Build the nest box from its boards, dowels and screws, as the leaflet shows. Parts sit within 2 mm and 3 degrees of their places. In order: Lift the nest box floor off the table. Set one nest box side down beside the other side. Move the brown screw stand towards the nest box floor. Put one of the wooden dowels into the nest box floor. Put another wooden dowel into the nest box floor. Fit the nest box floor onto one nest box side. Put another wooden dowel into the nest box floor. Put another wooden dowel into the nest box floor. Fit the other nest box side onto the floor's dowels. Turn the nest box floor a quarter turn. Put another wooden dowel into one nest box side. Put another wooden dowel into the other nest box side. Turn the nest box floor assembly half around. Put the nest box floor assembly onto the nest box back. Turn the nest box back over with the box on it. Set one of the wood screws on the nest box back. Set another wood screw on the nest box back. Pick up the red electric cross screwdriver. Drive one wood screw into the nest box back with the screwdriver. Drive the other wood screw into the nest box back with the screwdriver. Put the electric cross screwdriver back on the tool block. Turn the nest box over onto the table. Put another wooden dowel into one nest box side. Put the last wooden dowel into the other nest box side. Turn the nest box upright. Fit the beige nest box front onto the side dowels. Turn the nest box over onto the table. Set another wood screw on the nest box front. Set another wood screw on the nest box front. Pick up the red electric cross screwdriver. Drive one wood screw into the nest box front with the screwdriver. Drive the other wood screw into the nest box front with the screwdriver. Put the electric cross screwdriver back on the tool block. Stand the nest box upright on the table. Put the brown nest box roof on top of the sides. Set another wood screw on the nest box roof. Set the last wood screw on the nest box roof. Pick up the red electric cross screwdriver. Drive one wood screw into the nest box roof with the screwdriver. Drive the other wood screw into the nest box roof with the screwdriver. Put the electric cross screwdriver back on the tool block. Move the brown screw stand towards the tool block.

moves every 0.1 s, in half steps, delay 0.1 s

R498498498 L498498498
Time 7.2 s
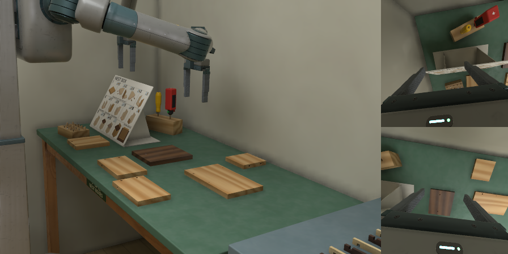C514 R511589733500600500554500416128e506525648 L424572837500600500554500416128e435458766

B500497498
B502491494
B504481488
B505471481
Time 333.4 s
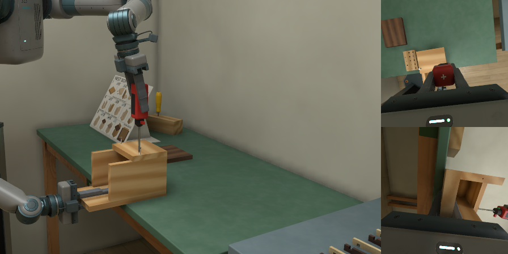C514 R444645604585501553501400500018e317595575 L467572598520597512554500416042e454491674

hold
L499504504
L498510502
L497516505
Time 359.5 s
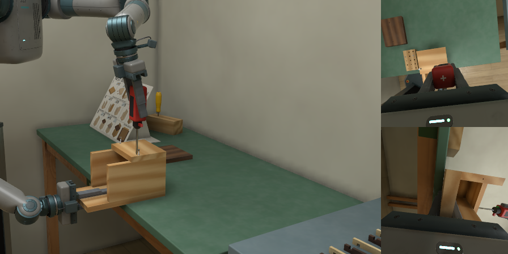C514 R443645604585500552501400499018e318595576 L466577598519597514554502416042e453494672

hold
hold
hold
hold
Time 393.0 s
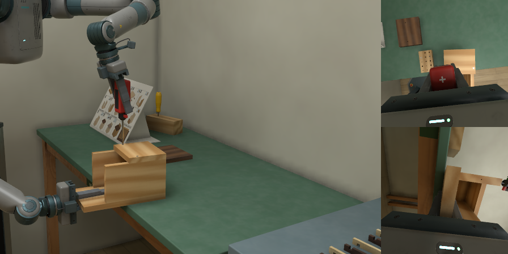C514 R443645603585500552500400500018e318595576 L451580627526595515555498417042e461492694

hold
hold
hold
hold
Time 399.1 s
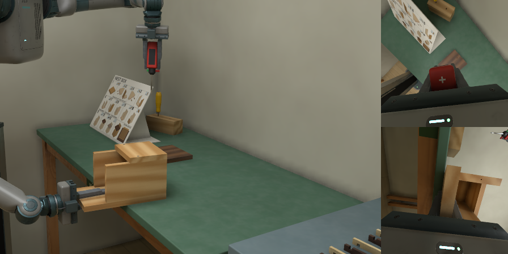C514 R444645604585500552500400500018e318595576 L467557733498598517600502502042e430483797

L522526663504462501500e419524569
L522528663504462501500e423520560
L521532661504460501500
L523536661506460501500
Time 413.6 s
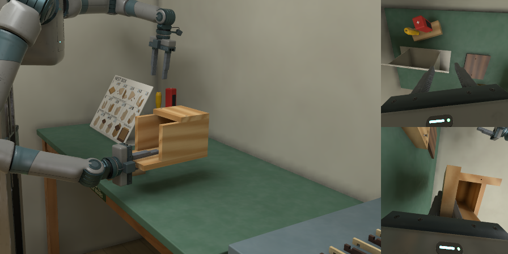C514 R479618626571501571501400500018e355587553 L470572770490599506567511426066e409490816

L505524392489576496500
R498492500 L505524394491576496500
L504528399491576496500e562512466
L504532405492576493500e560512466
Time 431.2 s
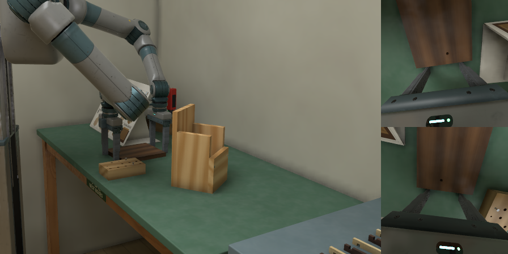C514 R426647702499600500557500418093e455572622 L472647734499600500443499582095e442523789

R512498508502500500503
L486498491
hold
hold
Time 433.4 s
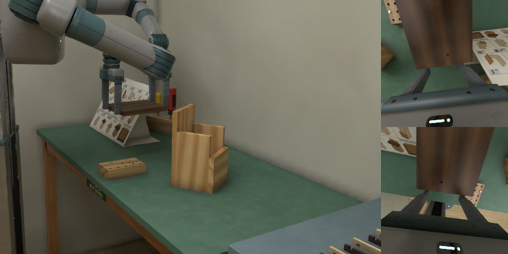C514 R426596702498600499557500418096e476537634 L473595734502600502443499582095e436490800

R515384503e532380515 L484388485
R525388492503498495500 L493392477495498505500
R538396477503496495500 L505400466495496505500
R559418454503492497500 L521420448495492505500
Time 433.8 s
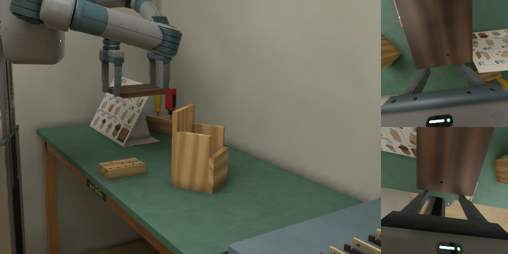C514 R427576701498600499558500418096e483516637 L473575734502600502442499582095e433478801

R576442436503490497500 L534444433497488505500
R589466421505488497500 L546470422497486505500e561482441
R596482415505486497500 L549486417497486503500e565490434
R598490415505486495500 L551494415495486503500e564492430
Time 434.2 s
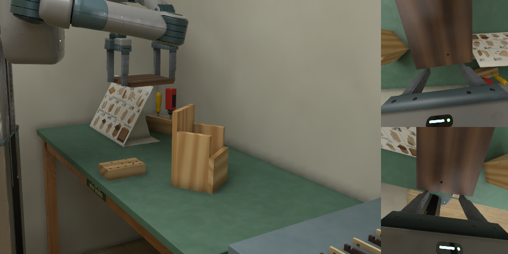C514 R436568692498600498562500422096e487511626 L480567727501600502438499578095e439474795

R596494415505486495500 L551496415494486501500e563502431
R594494418505486495500 L551496415495486503500e560504429
R594494418505486497500 L551496415495486503500
R596494417505486497500 L552498413494486501500
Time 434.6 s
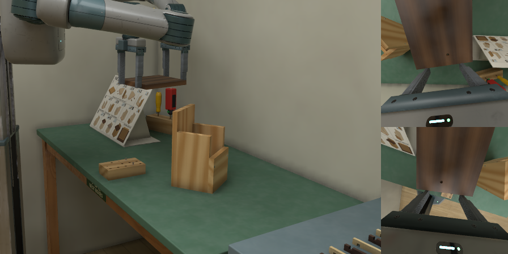C514 R451567676498600498570500428097e491509600 L492567715501600502430499572095e451473781

R596494415505486497500 L552498411494486501500
R596494417505488497500 L552496411496486501500
R596494417505488497500 L552496411496486501500
R594494418505488495500 L552496411494486501500e547512416
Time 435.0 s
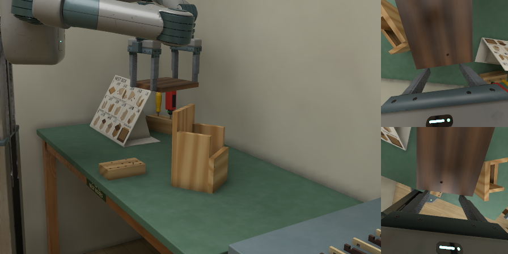C514 R465567661498600499576501435097e489508579 L502567703500600503424498565095e460475769

R595494420505486495500 L552496411494486501500
R595494420505486495500 L552496411494486501500
R595494420503486497500 L552496411494486499500
R595494422505488497500 L554496410494486499500
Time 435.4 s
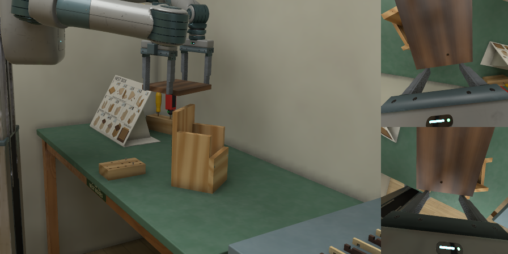C514 R480568647498600499581501441097e484506561 L513567692500600503419498559095e466476755

R595494422505488497500 L554496410494486499500
R595494422505488497500 L554496410494486501500e531520399
R593494422503486495500 L551496409494486501500
R594494424503486495500 L551496409494486499500
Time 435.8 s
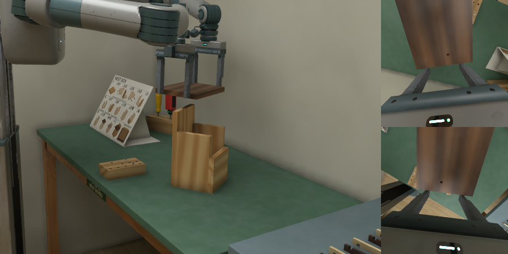C514 R494568632498600499586501449097e479505549 L523567680499600503414498551095e471479741

R594494424503486495500 L552496411494486499500
R594494426505486497500 L552498411494486499500
R591500429505488497500e480490467 L550504413496486499500
R577524440505490497500e485502477 L542528421496488499500
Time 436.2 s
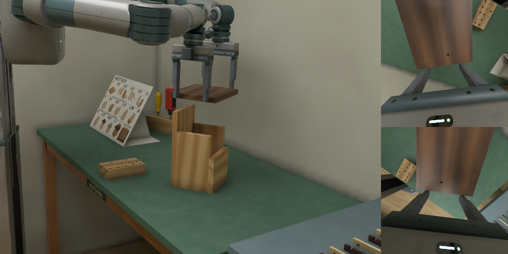C514 R509568618498600499590501456096e474504541 L533567668499600502410498544095e474484724

R558552456503492497500e489522488 L528554434496492499500
R536578478e491550498 L512580454
R516592498 L500594471494498499500
R503594512 L488598484
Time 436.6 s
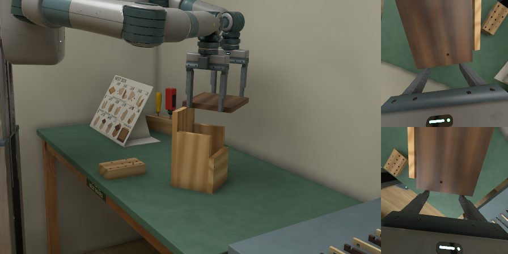C514 R517577609498600499592502461096e472509539 L539577661499600503408498539095e474493712

R492588518 L479592490e498562490
R480572523 L468574495e499540504
R473554524 L460556497e500526516
R477530524 L464532494
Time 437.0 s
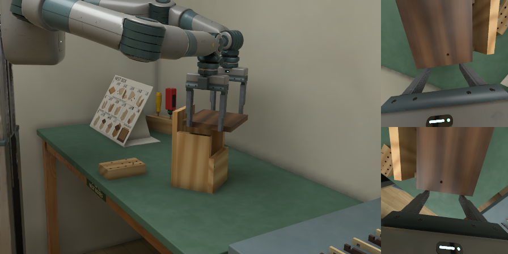C514 R516591610498600499592501461096e471515539 L538590661500600502408499539095e474500713

hold
hold
hold
L489496486
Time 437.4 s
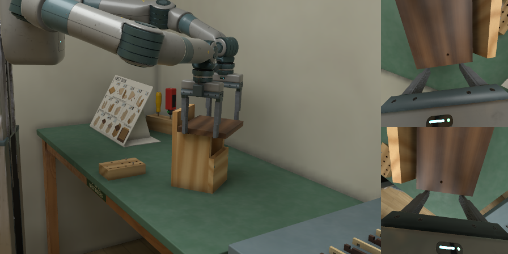C514 R513595611498600499592501461096e471518539 L535595662500600502408499539095e474501716

hold
R500494516503502497500 L485496487
R494496518503502495500 L481500490494500499500
R490500521 L478504493
R490502521501502496500 L478506493494500499500
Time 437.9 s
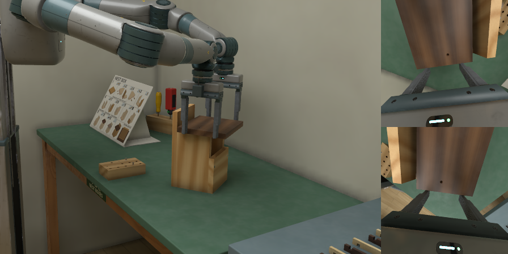C514 R513596611499600499592500461096e470518539 L535595663501600502408500539095e474500718

R490502521 L478504493
R492500520 L479502490
R494498518 L481500490
hold
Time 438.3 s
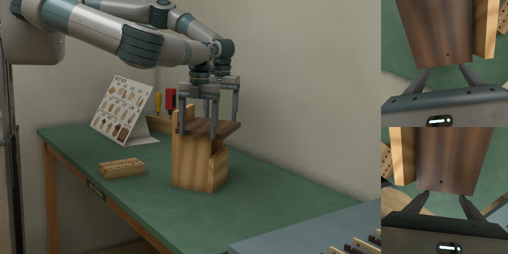C514 R511597612500600498592499461096e471519540 L533596664501600501408501539095e474500720

hold
hold
R500496508 L490498490496500501500
R497496505502500500500 L491496496498500500500
R497498503500500500500 L493496497500500500500
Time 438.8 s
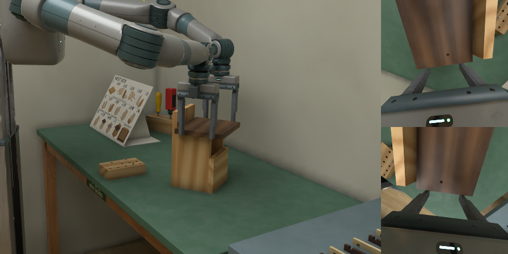C514 R511597612500600498592499461096e470519540 L533596664501600501408501539095e474500720

R496498501 L494496499
R494498499 L495496503
R493498495 L495496505
L497496507
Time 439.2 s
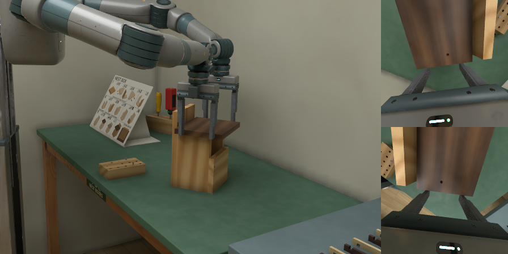C514 R510597612500600498592499461096e470519539 L532596664502600501408501539095e474500721

hold
hold
hold
hold
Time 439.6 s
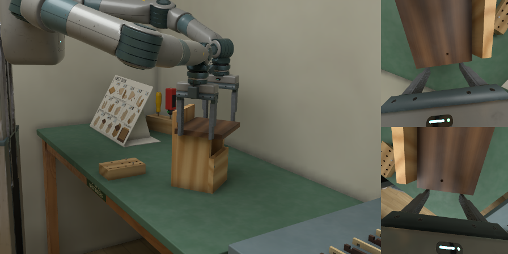C514 R510597611500600498592499461096e470519539 L532596664501600501408501539095e474500721

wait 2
R497496503
R497496505 L495496505
hold
R497496505
hold
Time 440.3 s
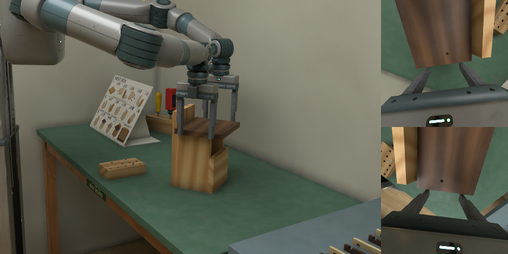C514 R510597612500600498592499461096e470519539 L532596665501600501408501539095e474500722

hold
hold
R492494493 L501494512
R488488484 L504488520
R490472484 L504472520
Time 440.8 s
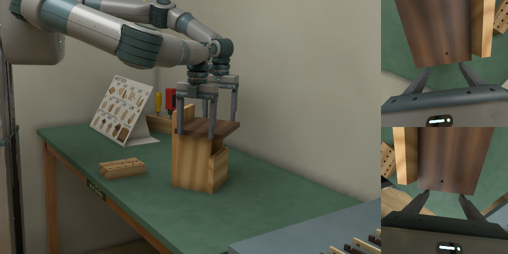C514 R509596611500600498592499461096e469518538 L533596665501600501408501539095e474500722

R492456490 L501456512
R495446497 L497446507
R496448501 L497446505
R496462501 L497460503
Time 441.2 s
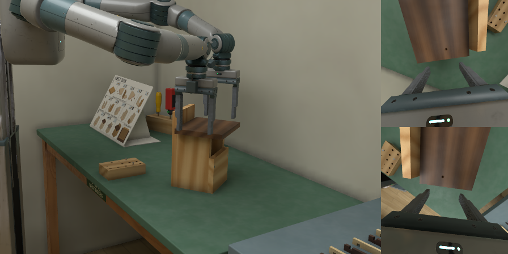C514 R509590609500600498592499461096e469515536 L533590667501600501408501539095e474496725

R498478502 Le502488491
hold
L498496500
hold
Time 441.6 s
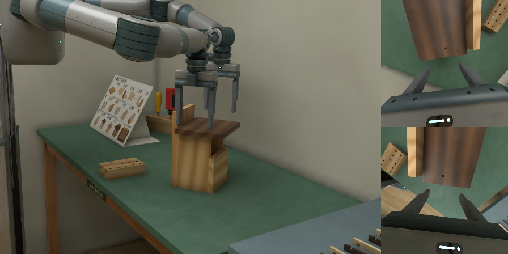C514 R509587610500600498592499461096e469514536 L533586667501600501408501539095e474493725

hold
L493466504500496500500
L488430503500492500500
L477388499500486500500
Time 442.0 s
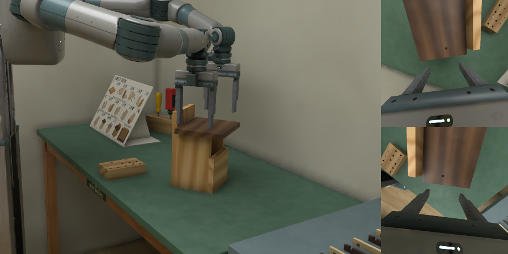C514 R509587610500600498592499461096e469514536 L533585667501600501408501539095e474493725

R496496501 L460366497500482500495e491412523
L433360492500474500500e485398532
L406372492500466500491e480398539
L376404486498458502500e477408542
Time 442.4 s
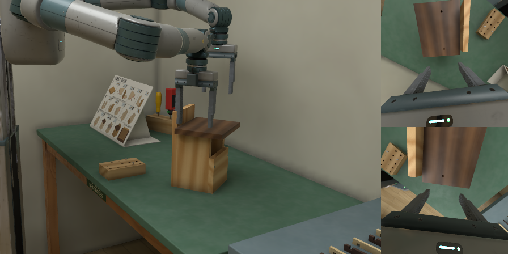C514 R509587609500600498592500461096e469514536 L528566667502600501405501530090e473479730

L353442485498454502488
L340486482498452502500
L334520483498452502488e487468523
L340552482498454502500e494488511
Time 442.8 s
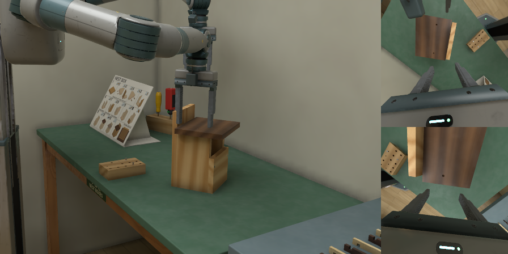C514 R508586609500600498592499461096e469514536 L504555664502600501400502503057e468464738

L347574485498458502489e503506493
L357596485499460504500e510524481
L366610485499462504490
L379620488498464502500
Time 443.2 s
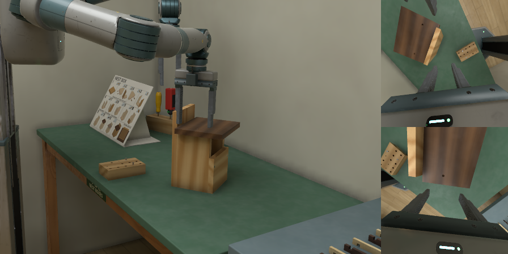C514 R508587609500600498592500461096e469514536 L483565661502600501402502482046e468463737

L389628490498468502491
L402636491498470502500
L412644491498472502493e523608456
L425650492498474500500e519618455
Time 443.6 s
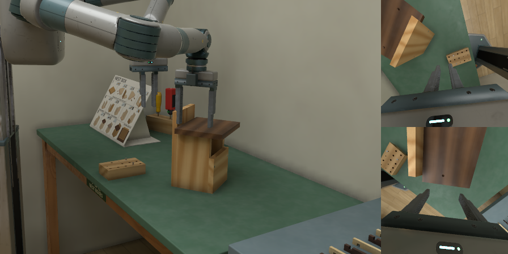C514 R509587609500600498592499461096e469514536 L464588659500600501408500462020e473478729

L437656493498476500500
L454656496498480500500
L469650499500484500500
L480630500500488498500e488638503
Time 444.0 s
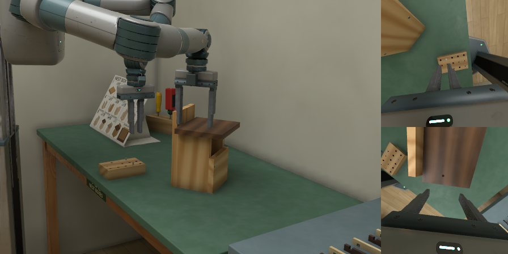C514 R509587609500600498592499461096e469514536 L455613657499600500413500450020e474500723

L486604501e484620510
L492566502
hold
hold
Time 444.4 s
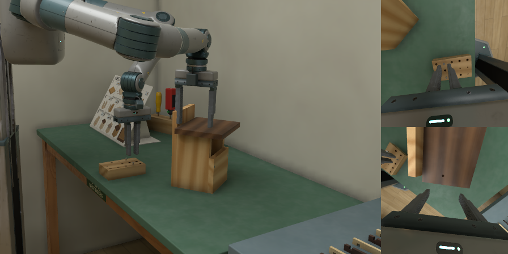C514 R509587610500600498592499461096e469514536 L453630657500600500416500446020e472515724

L498500500500500500500
L498498502
hold
hold
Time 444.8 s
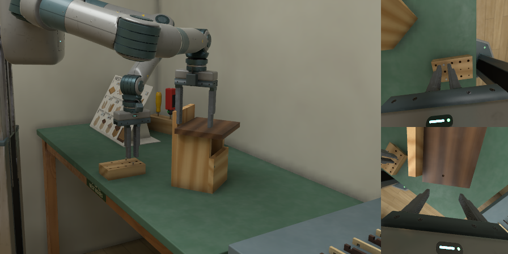C514 R509587609500600498592499461096e469514536 L453631657500600500416500446020e472515725

hold
L500512500
L502526498500498500500
L502536498
L500536500e490542508
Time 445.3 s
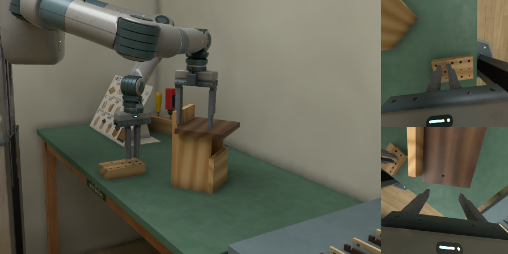C514 R509587609500600498592499461096e469514536 L453633657500600500416500446020e471518724

L498524502
L498514502
hold
hold
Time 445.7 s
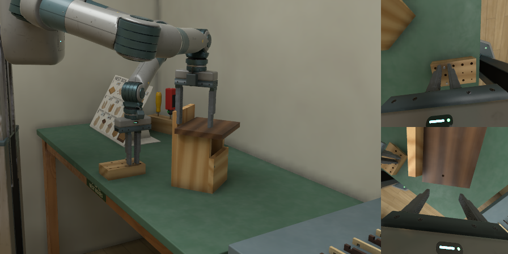C514 R509587609500600498592499461096e469514536 L453637657500600500416500446020e470522725

hold
L496498501500500498480
hold
L497498503
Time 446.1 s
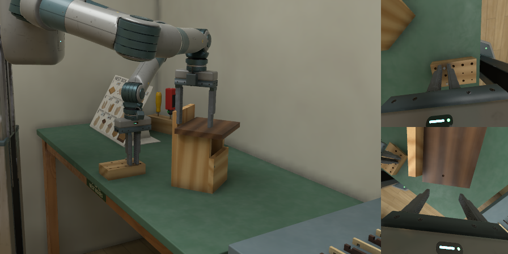C514 R509587609500600498592499461096e469514536 L453637657500600500416500446006e470522725

hold
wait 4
L500498500
hold
hold
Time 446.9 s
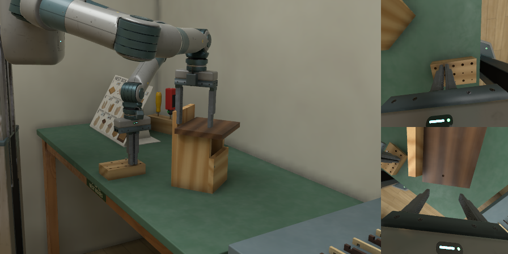C514 R509587609500600498592499461096e469514536 L453637657500600500416500446006e470522725

hold
L498500502
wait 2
L498474502
L498446502
L500422502
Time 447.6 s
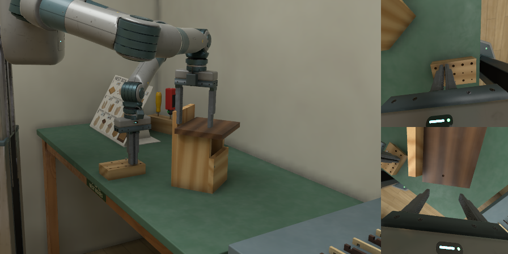C514 R509587609500600498592499461096e469514536 L454636657500600500416500446006e470522725

L500410502500498502500
L504390501500494502500e514416517
L508368500500490502500e514396517
L516350500500488500500
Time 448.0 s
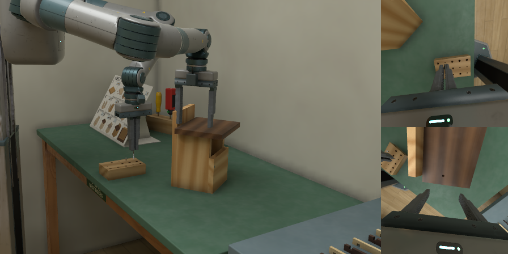C514 R509587609500600498592499461096e469514536 L454620657500600500417500444006e472512728

L527340502500486500500
L541338501500482500500
L551338501500480502500e492382530
L564344500500476502500e488388529
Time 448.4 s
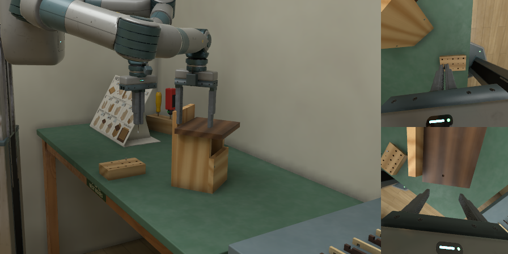C514 R509587609500600498592500461096e469514536 L461592657500600500423500436006e473489733

L576348500500474500500
L586354499500472500500
L596360499500470500500
L606370499500468500500
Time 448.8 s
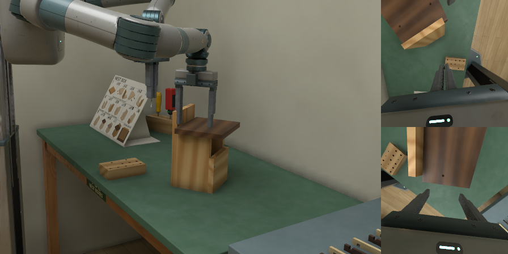C514 R509587609500600498592499461096e469514536 L474568657500600500434500425006e471473737

L616380499500466500500e489446494
L631398500500462498500e494462483
L641418499500460498500e501480467
L651456499500456498500e508506455
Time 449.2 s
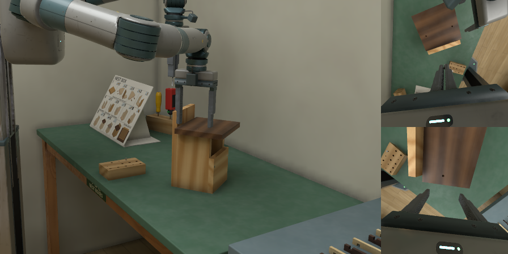C514 R509586609500600498592499461096e469514536 L492552656499600500448500415006e469466736

L653494499500454498500e515530439
L637548498500456498500e521558436
L615594501502460498500e523582436
L580630501501468496500e521598448
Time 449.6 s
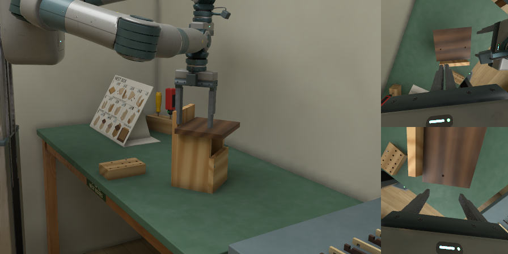C514 R509587609500600498592499461096e469514536 L518554656498600500473499404006e472472726

L550644503501476496500e517598457
R497498503 L525634503501484496500
L511610502
L502568502500496498500
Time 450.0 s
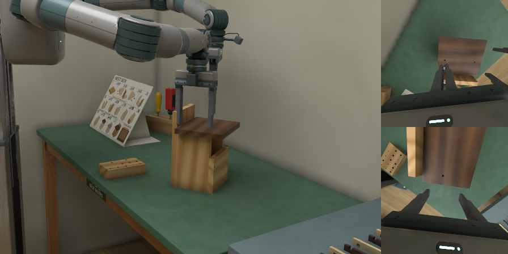C514 R509587610500600498592499461096e469514536 L525576656499600500484500401006e474486721

L498534502
hold
hold
hold
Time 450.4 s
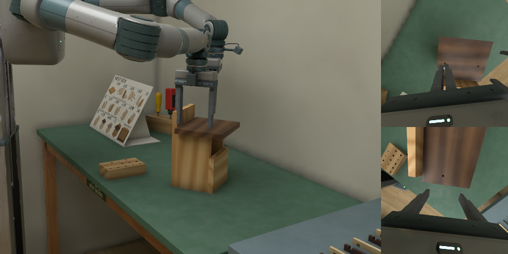C514 R509587609500600498592499461096e469514536 L525580656500600500484500401006e474489720

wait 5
L494510501
L492522500
L492530500
L494530501
